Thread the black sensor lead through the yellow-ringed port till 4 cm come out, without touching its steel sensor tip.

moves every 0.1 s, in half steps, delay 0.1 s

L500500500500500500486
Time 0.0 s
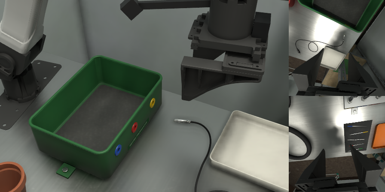C543 R464593216501600501534499594075 L515593356500600499533501594075

L509510505500502500500
L523524510500508500466
L538546514500514500500
L554570517500520500488
L558586515501526497500
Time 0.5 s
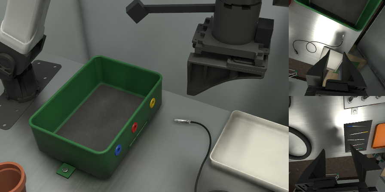C543 R464593216501600501534499594075 L517597357499600500535501594029

L555598512500530496500
L543594510500528494500
L534580508
L528558504499514492500
hold
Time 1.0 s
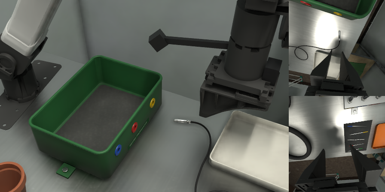C543 R464593216501600501534499594075 L523613360497600500547501588028

hold
hold
L507506501
L498512505
L492520508
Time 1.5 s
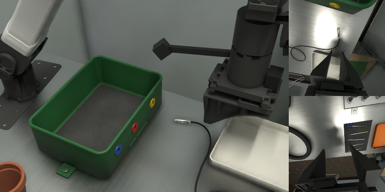C543 R464593216501600501534499594075 L525615359500600499549501587028

L491530510
L495534509501502497503
L502532506
L507528501500502494500
L509518501
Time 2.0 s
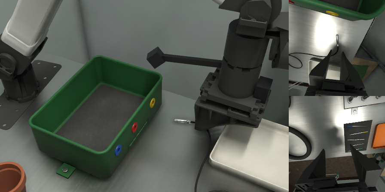C543 R464593216501600501534499594075 L521622361497600500549501587031

hold
hold
hold
hold
L509510501501502497489
L509508501
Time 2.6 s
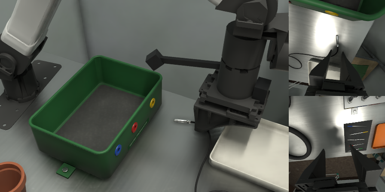C543 R464593216501600501534499594075 L521622361498600500549501587031

L509508501
hold
L506508498497502499486
hold
hold
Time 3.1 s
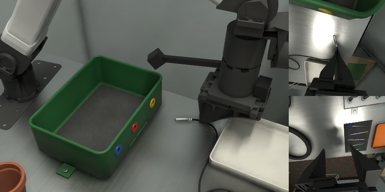C543 R464593216501600501534499594075 L522622362500600502549498587003

hold
L503504490
L503496490
L502482488495506504500
L502464484495516515500
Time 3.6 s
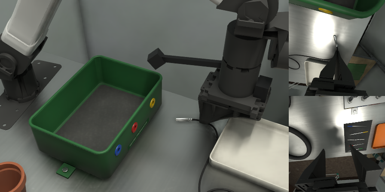C543 R464593216501600501534499594075 L523622362500600502549499587003

L490450476496530528500
L467442468499542544500
L441446472501546549500
L423460491502538547500
L423474508503528538500
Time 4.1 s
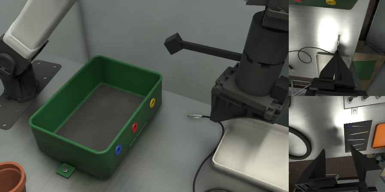C543 R464593216501600501534499594075 L524614355489599501563506577003

hold
L466492507500510515500
hold
hold
hold
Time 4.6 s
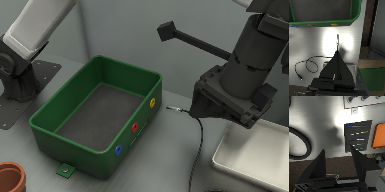C543 R464593216501600501534499594075 L516612357476597504569514571003

hold
hold
hold
hold
hold
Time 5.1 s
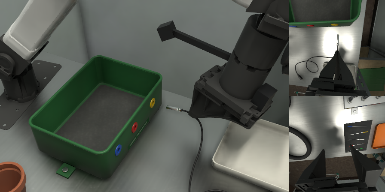C543 R464593216501600501534499594075 L516612357476597504569514571003

hold
hold
L486492497499502503500
L477488497500504504500
L469486498
L467486498500504506500
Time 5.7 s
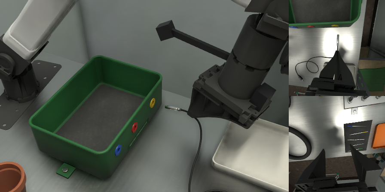C543 R464593216501600501534499594075 L515612357476597504569514571003

L474488500
hold
L491494499499502503500
hold
hold
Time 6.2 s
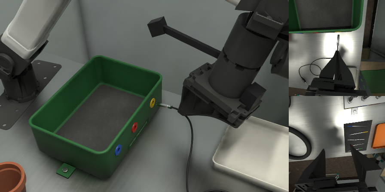C543 R464593216501600501534499594075 L511610357474596505570515570003

hold
L493494499
L488494498
L485494500499502503500
L484496502500502504500
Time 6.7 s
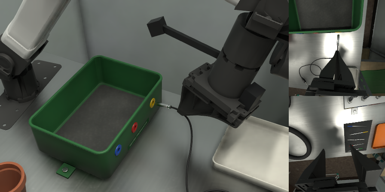C543 R464593216501600501534499594075 L511610357474596505570515570003

L483500505500500506500
L483502507500500506500
L485500506
L489498505
hold
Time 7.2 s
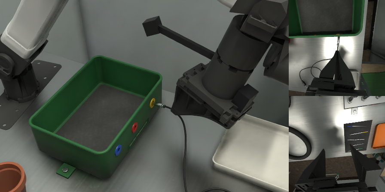C543 R464593216501600501534499594075 L508611358471595507570516570003

hold
hold
L489500505500500504500
L480502510500498506500
L474504515502494510500
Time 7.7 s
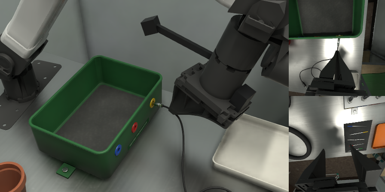C543 R464593216501600501534499594075 L508611358470595507569517570003

L470504517505488511500
L472506516506482510500
L474506515510474509500
L477504512511470506500
L480502508511470506535
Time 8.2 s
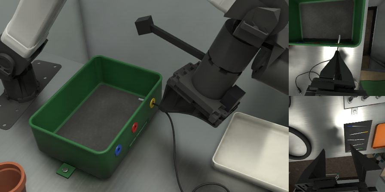C543 R464593216501600501534499594075 L503612362464593508564518575003

L484500504
L490500502505484502500
hold
L497498497
L508494492498496496500
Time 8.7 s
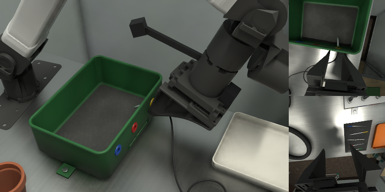C543 R464593216501600501534499594075 L501613363461592508554516582038

L520492485497496493497
L534490477497496486500
L543490474496494484500
L548494469496494484500
L551498471496494484497
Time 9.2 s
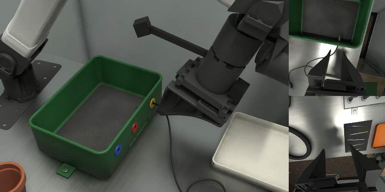C543 R464593216501600501534499594075 L505612361466594507554514583035

L545500473495496489500
L534500477496496491500
L522500485
hold
hold
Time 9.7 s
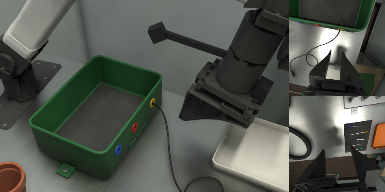C543 R464593216501600501534499594075 L514611357475597504554511583032

hold
L489502489497514503500
L480502482494532507500
L470504475489556509500
L465502473485576511497
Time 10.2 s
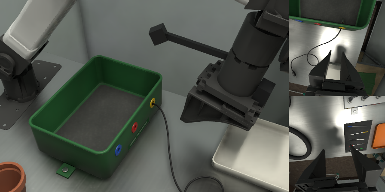C543 R464593216501600501534499594075 L513611355475597504557511581032

L463504474482588514500
L464508476481594517500
L470518484482588520500
L475526493483578522500
L482526499489558520500
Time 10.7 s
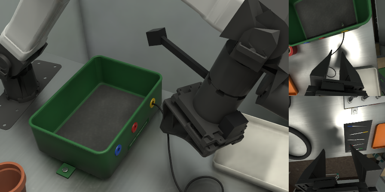C543 R464593216501600501534499594075 L505613350469594511588524542029

L488526503493538516477
hold
hold
hold
L500504500499500503500
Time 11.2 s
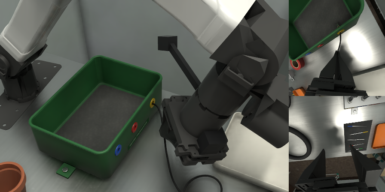C543 R464593216501600501534499594075 L503616351464592515592531524002

L507504501504486498500
L515504505508466494500
L521504509513442490500
L525504513521422487500
L524504516523408488500
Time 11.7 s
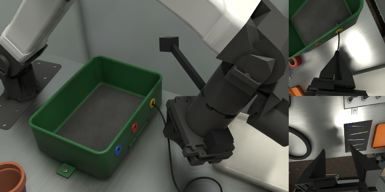C543 R464593216501600501534499594075 L506617351465593514590529533002

L523502519526402489500
L515500522523410493500
L505498524520426496500
L495496519513448501500
L488496513
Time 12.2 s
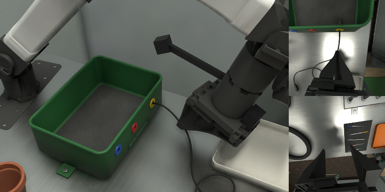C543 R464593216501600501534499594075 L511617357467594507561516578002

hold
hold
hold
hold
hold
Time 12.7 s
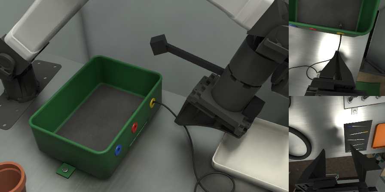C543 R464593216501600501534499594075 L510618358465593507554514583002

hold
L488494503501498502500
L480492508500498504500
L472490511500498506500
L472490511500500506500
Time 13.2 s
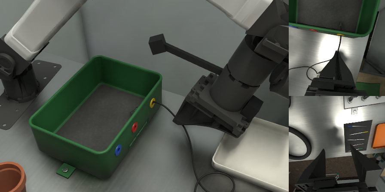C543 R464593216501600501534499594075 L509617359464593507553514583002

hold
L489494505
hold
hold
hold
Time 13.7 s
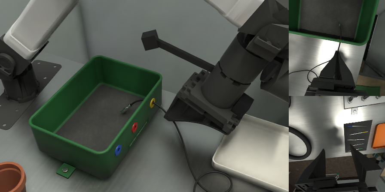C543 R464593216501600501534499594075 L506616360462592508553515584002

L490494506499500503500
L479490513500500504500
L470488517499502507500
L468488517499502507500
L475492513
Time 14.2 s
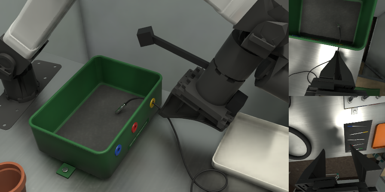C543 R464593216501600501534499594075 L502615363459591508552516584002

hold
L494498502499502503500
L498498501
hold
hold
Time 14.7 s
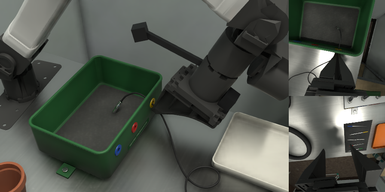C543 R464593216501600501534499594075 L500615364458590509552516584002

L500498500498502501535
hold
hold
hold
L500496500
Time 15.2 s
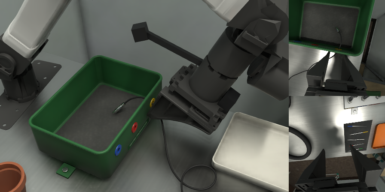C543 R464593216501600501534499594075 L500615364458590509553516583037

L507486495496500495500
L516474491495500489504
L529458486492500480500
L535444481489500474500
L538434478488500470500
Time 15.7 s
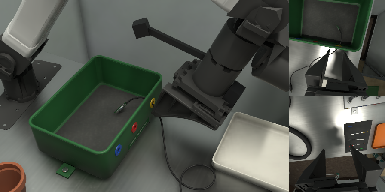C543 R464593216501600501534499594075 L503612362464593507554515583041

L536430477488500470504
L530436479487500475500
L520448481491500482500
L510466487494498490500
hold
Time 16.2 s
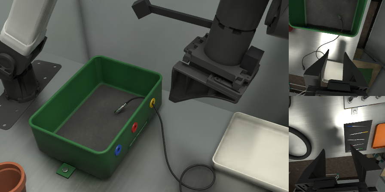C543 R464593216501600501534499594075 L511601359482598500557510582045

hold
hold
hold
hold
hold
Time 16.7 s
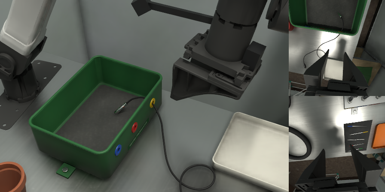C543 R464593216501600501534499594075 L511600358483599500557510582045

hold
hold
hold
hold
hold
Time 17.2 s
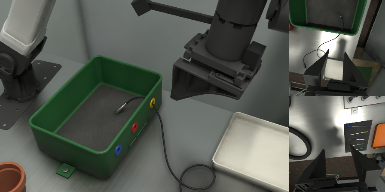C543 R464593216501600501534499594075 L511600358483599500557510582045

done
